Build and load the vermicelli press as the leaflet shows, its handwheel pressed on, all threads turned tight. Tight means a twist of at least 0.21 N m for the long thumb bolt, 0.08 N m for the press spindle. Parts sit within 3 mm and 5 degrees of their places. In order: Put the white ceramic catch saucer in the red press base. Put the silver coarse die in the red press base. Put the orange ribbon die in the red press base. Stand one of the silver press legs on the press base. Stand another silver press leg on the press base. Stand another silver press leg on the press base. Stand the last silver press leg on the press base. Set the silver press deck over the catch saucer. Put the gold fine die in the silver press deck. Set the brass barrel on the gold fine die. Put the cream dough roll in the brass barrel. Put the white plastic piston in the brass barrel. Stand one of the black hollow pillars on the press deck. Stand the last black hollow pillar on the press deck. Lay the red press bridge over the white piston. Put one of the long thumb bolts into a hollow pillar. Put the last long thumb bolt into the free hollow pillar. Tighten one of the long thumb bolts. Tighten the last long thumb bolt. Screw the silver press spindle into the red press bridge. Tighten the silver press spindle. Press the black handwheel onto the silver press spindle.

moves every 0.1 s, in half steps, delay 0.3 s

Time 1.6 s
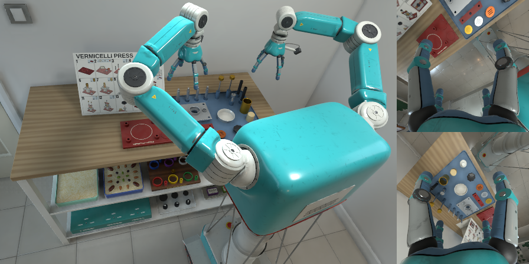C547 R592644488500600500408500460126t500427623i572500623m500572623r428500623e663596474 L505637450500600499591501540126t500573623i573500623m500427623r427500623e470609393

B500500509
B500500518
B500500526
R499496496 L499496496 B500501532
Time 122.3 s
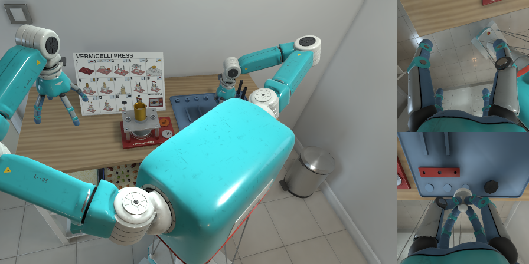C547 R548694476500600501587500451013t500488623i513500623m500514623r486500623e615614473 L414637392500600499567501574126t500573623i573500623m500427623r427500623e404609326

R398464486
R398466486
R397468484e397492516
R397470484e396490507
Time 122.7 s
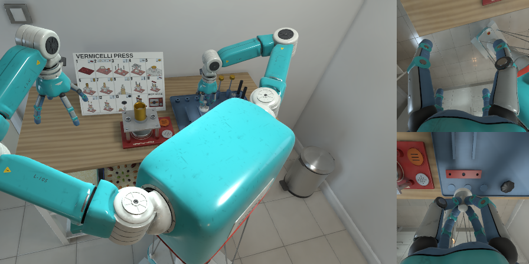C547 R526687473500600501587500451013t500488623i513500623m500514623r486500623e595613484 L413637392500600499567501574126t500573623i573500623m500427623r427500623e404608326

R398470486i488501494m499487493r510501495e400490499
R397472484i488501494m499487493r510501495
R397474484i488501494m499487493r510501495
R397478484i488502494m499487493r510502495
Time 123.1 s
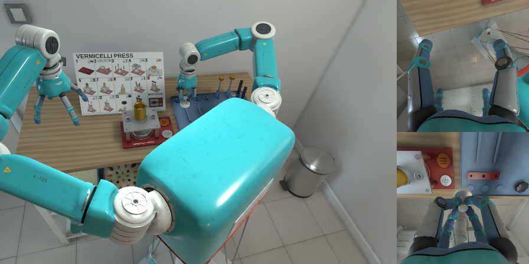C547 R504680470500600500587500451013t500488623i513500623m500514623r486500623e573612488 L413637392500600499567501574126t500573623i573500623m500427623r427500623e404608326

R394480483i488502493m499487493r510502495
R397486484i488502493m499487493r510502495
R402494485i488502494m499487494r510502495
R425510488i489502494m499487493r510502495
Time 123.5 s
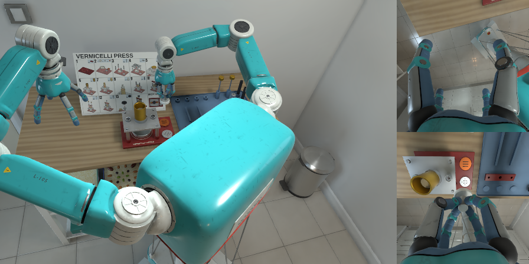C547 R481675467500600500587500451013t500488623i513500623m500514623r486500623e551612485 L413637392500600499567501574126t500573623i573500623m500427623r427500623e404608326

R449522491t500510495i488502494m499486493r511502495
R475522496i487502493m499485492r511502494
R494514499t500510494i487502493m499485492r511502494
R502506499i487502493m499485492r512502494
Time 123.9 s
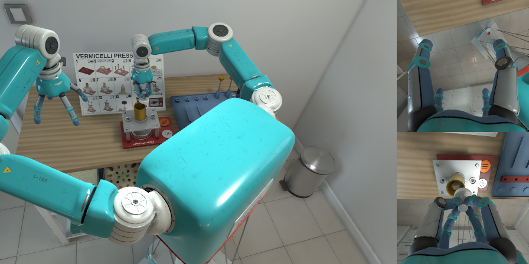C547 R461675464501600500587500451013t500488623i513500623m500514623r486500623e532614478 L413637392500600499567500574126t500573623i573500623m500427623r427500623e404608326

Ri487502493m499485492r511502494
Ri487502493m499485492r511502494
Ri487502493m499485492r511502494
Ri487502493m499485492r511502494
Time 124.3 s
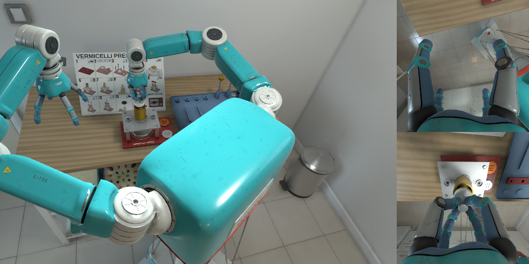C547 R457679464500600500587500451013t500488623i513500623m500514623r486500623e528617476 L413637392500600499567501574126t500573623i573500623m500427623r427500623e404608326

Ri487502493m499485492r511502494
Ri487502493m499485492r511502494
Ri487502493m499484492r511502494
Ri487502494m498484492r511502495
Ri487503494m498484492r511503495
R502498499i487503494m498484492r511503495
R503504500i487503493m498484492r512503494
R503512500i487503493m498484492r512503494
R503514500i487503493m498484492r512503494
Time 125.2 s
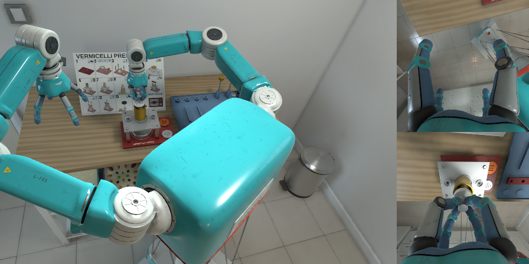C547 R457679463500600500587500451013t500488623i513500623m500514623r486500623e528617476 L413637392500600499567500574126t500573623i573500623m500427623r427500623e404608326

R502516499i487503493m498483491r513503494
R502520499t500511494i486503492m498483490r513503493
R502522499i486503492m498483490r513503493
R502522499i486503492m498482490r513503493
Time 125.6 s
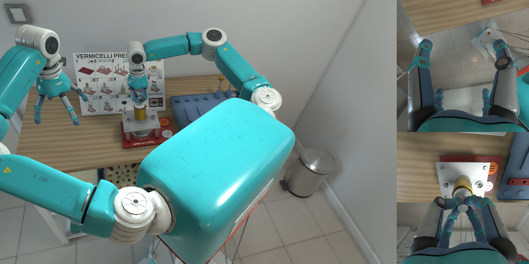C547 R457682464500600500587500451013t500488623i513500623m500514623r486500623e528618476 L413637392500600499567500574126t500573623i573500623m500427623r427500623e404608326

R502516499i486503492m498483491r514503493
R502508499t500512494i485503492m498483491r514503493
Ri485503492m498483491r514503493
Ri485503491m498482490r515503492
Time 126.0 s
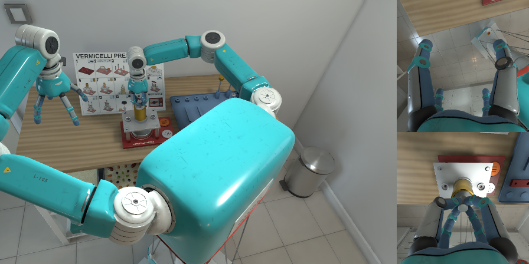C547 R457687464500600500587500451013t500488623i512500623m500514623r486500623e528621477 L413637392500600499567500574126t500573623i573500623m500427623r427500623e404608326

Rt499512493i485503491m498482490r515503492
Rt500509495i488502494m498486493r511502494
R502498499t500503498i496501498m499495498r504501498
Rt500499500i501500500m500501500r499500500
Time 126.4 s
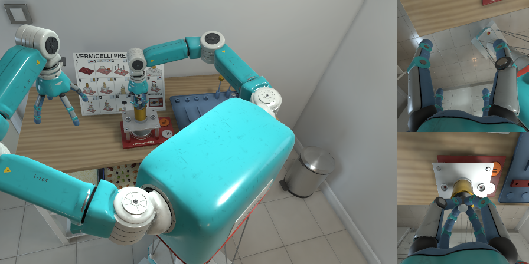C547 R457688464500600500587500451013t500488623i512500623m500514623r486500623e528622477 L413637392500600499567500574126t500573623i573500623m500427623r427500623e404608326

R502500499t500498500i502500500m500502500r498500500
R502496499t500497500i503500500m500503500r497500500
R502474499t500496500i504500500m500504500r496500500
R506452501t500493500i507500500m500507500r493500500
R533442515t500494500m500505499r495500500
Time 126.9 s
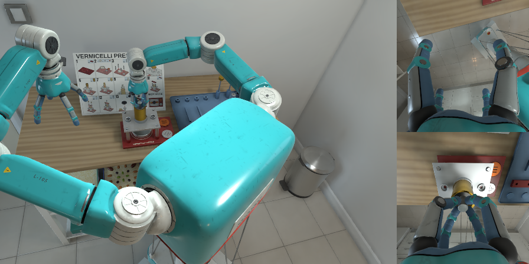C547 R457688464500600500587500451016t500486623i514500623m500516624r485500623e528622477 L413637392500600499567500574126t500573623i573500623m500427623r427500623e404608326

R565446534t500497500i504500500m500503499r497500500
R587462548t500498500i503500500m500502500r498500500
R597480551e595478535
R598490550
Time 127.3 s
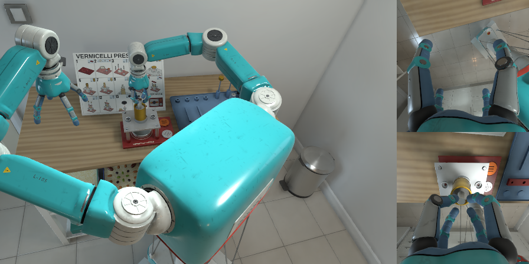C547 R458682464500600500587500451026t500481623i519500623m500520624r480500623e531618478 L413637392500600499567500574126t500573623i573500623m500427623r427500623e404608326

R595494549
R598498552
R598500552
R598502552
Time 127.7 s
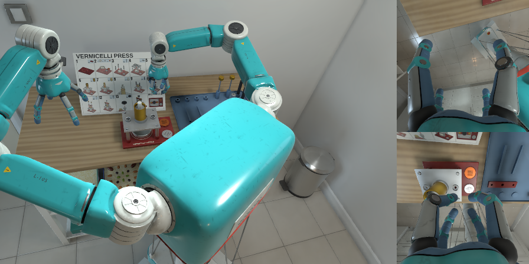C547 R477675475500600501587501451031t500478623i522500623m500522623r478500623e551613485 L413637392500600499567500574126t500573623i573500623m500427623r427500623e404608326

R597504551
R597506551
R596508554
R596510554
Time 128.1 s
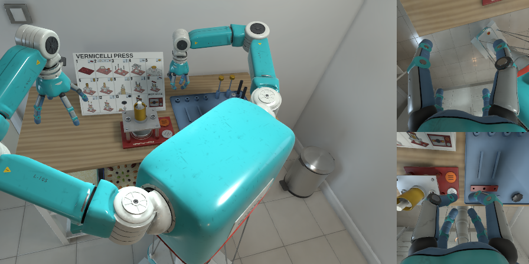C547 R500676487500600500587501451032t500478623i523500623m500523623r477500623e572613488 L413637392500600499567500574126t500573623i573500623m500427623r427500623e404608326

R597510551
R597512551
R594512550
R595514552
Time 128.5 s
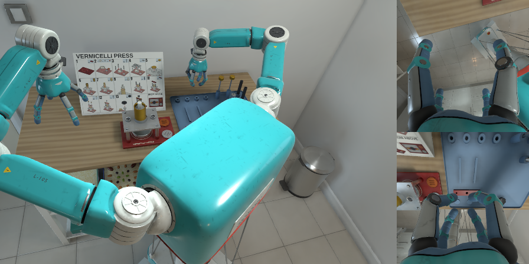C547 R520678499500600500587500451032t500478623i523500623m500523623r477500623e591614485 L413637392500600499567500574126t500573623i573500623m500427623r427500623e404608326

R595516552
R594518550
R597520551
R595522552
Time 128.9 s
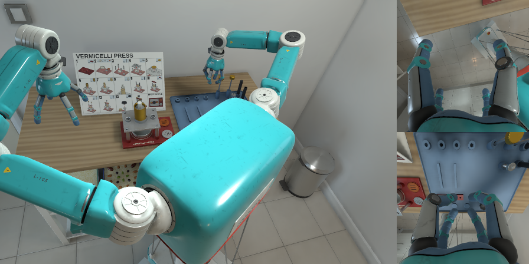C547 R541681510500600500587500451032t500478623i523500623m500523623r477500623e606614480 L413637392500600499567500574126t500573623i573500623m500427623r427500623e404608326

R595524552
R594526550
R591530550
R590536548
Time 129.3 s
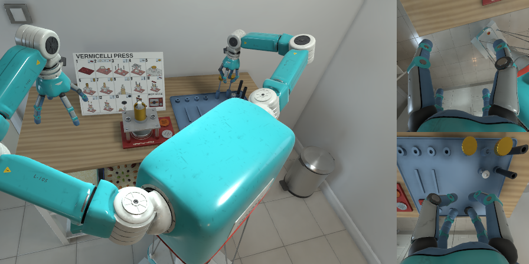C547 R561686521500600500587500451032t500478623i523500623m500523623r477500623e614614475 L414637392500600499567500574126t500573623i573500623m500427623r427500623e404608326

R582540544
R561544532
R540542520e487508509
R520530510
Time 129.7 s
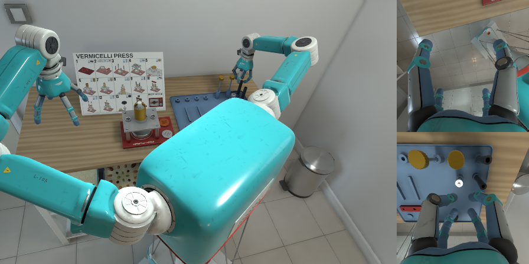C547 R579692531500600500587500451032t500478623i523500623m500523623r477500623e616616473 L413637392500600499567500574126t500573623i573500623m500427623r427500623e404608326

R505516504503500500500
hold
R500500497
hold
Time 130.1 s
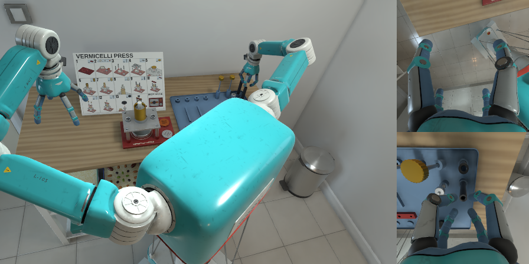C547 R590702538500600500587500451032t500478623i523500623m500523623r477500623e614618476 L413637392500600499567500574126t500573623i573500623m500427623r427500623e404608326

hold
hold
R502516499
R502534499t500504500i496500500m500495500r504500500
R502536499t500505500i495500500
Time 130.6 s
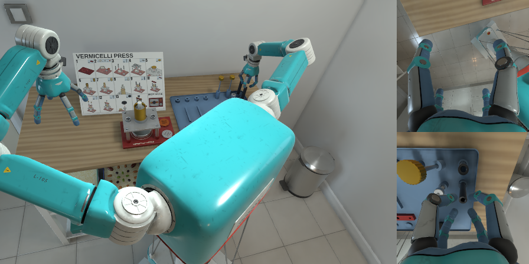C547 R590703537500600501587501451032t500478623i523500623m500523623r477500623e614618476 L413637392500600499567500574126t500573623i573500623m500427623r427500623e404608326

R502526499t500505500i495500500m500494500r505500500
R500514497t500505500i495500500m500494500r505500500
Rt500505500i495500500m500494500r505500500
Rt500505500i495500500m500494500r505500500
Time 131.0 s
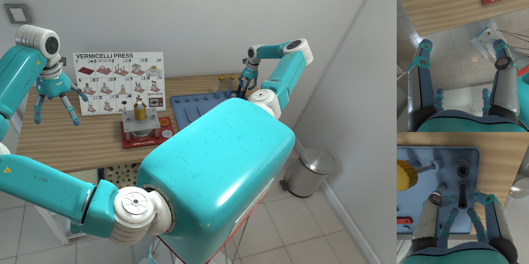C547 R591708537500600501587500451028t500480623i521500623m500521623r479500623e613620477 L413637392500600499567500574126t500573623i573500623m500427623r427500623e404608326

Rt500505500i494500500m500494500r505500500
Rt500500499i494500500m500499499r505500500
Rt500504498i495500498m500493497r504500498
R502496499t500509495i488500493m500485492r512500493
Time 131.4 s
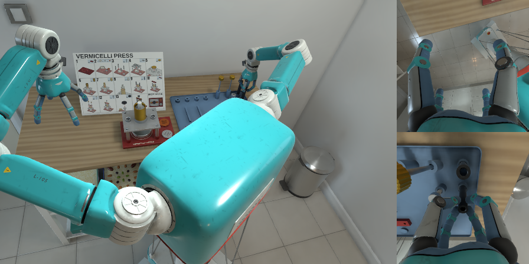C547 R591711537500600501587501451015t500486623i515500623m500514624r485500623e612621478 L413637392500600499567500574126t500573623i573500623m500427623r427500623e404608326

R500478500t500514493i482500488m500479488r518500489
R497454500t500514492i480500487m500478487r519500488
R486428491i481500488m500479487
R470412482r518500489
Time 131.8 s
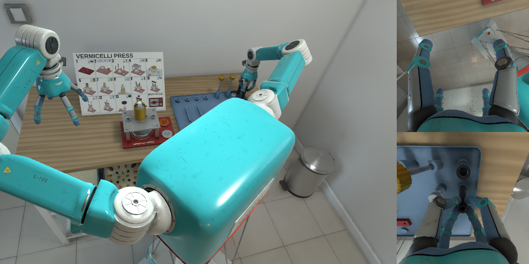C547 R591711537500600501587501451013t500487623i513500624m500513624r486500623e612621478 L413637392500600499567501574126t500573623i573500623m500427623r427500623e404608326

R450408472
R434416464
R425424458497500500500
R418430456
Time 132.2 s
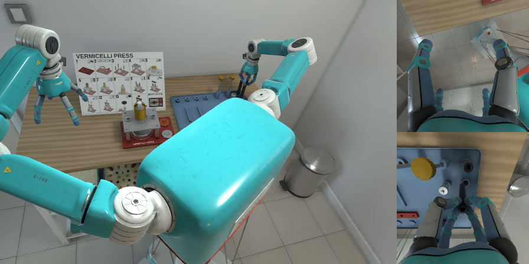C547 R587698536500600501587501451012t500488623i512500623m500513624r487500623e616616474 L414637392500600499567501574126t500573623i573500623m500427623r427500623e404608326

R415436455
R414440454
R413442452
R412446451
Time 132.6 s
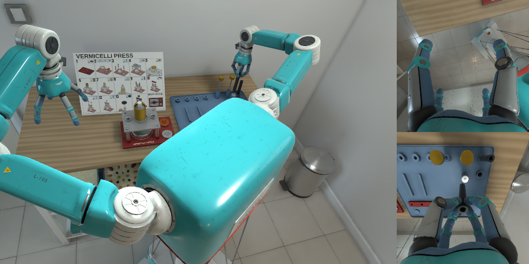C547 R572681527500600500587500451012t500488623i512500623m500513624r487500623e617613472 L413637392500600499567501574126t500573623i573500623m500427623r427500623e404608326

R409448450
R409452450e451486524
R406454450
R406454450
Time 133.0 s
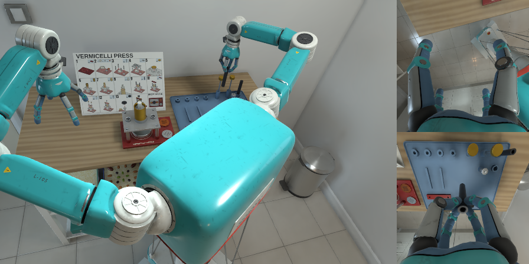C547 R553669517500600501587500451012t500488623i512500623m500513624r487500623e612612475 L414637392500600499567501574126t500573623i573500623m500427623r427500623e404608326

R408460448
R408462448
R405464448
R403466449
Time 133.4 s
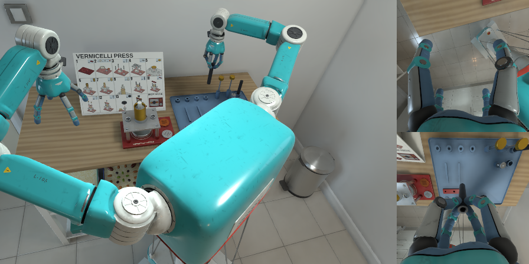C547 R533660507500600500587500451012t500488623i512500623m500513624r487500623e600609481 L413637392500600499567501574126t500573623i573500623m500427623r427500623e404608326

R405472448
R404474446e410482502
R403478445e405480495
R401480446
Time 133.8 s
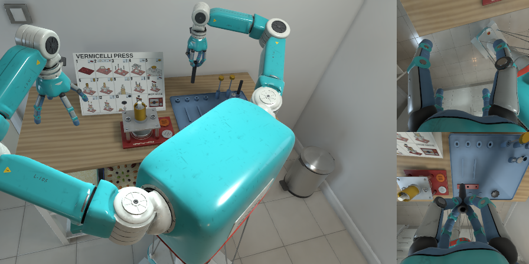C547 R512652496500600500587500451012t500488623i512500623m500513624r487500623e583606485 L413637392500600499567501574126t500573623i573500623m500427623r427500623e404608326

R401488446
R402492448
R404500446
R403508445
